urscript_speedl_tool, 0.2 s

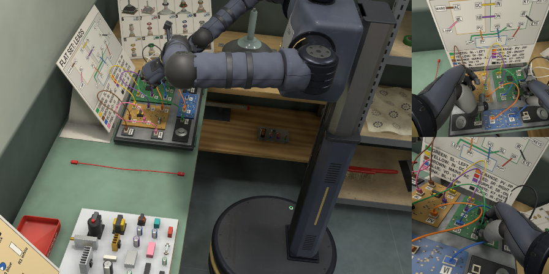R -73 1064 1540, -9 96 -28, -99 -4 16, 0, tips 14 37 124, 16 55 125, 7 45 63, -10 42 56, -22 42 51. L -98 943 1392, 19 84 50, 95 -29 13, 14, tips 17 -26 106, 17 -67 108, 7 -44 74, -10 -40 66, -21 -39 59. Base. Camera 1899, 5 65 76, 100 -7 0

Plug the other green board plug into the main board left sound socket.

speedl(in_tool([-0.003, -0.005, 0.023, 0.00, 0.00, 0.00]), a=5) # right
rq_move(254) # right
set_thumb([0.000, 0.000, 0.000]) # right
set_index([0.000, 0.000, 0.000]) # right
set_middle([0.000, 0.000, 0.000]) # right
set_ring([0.000, 0.000, 0.000]) # right
set_little([0.000, 0.000, 0.000]) # right
speedl(in_tool([0.000, 0.000, 0.000, 0.00, 0.00, 0.00]), a=5) # left
rq_move(217) # left
set_thumb([0.000, 0.000, 0.000]) # left
set_index([0.000, 0.000, 0.000]) # left
set_middle([0.000, 0.000, 0.000]) # left
set_ring([0.000, 0.000, 0.000]) # left
set_little([0.000, 0.000, 0.000]) # left
set_base([0.000, 0.000, 0.00])
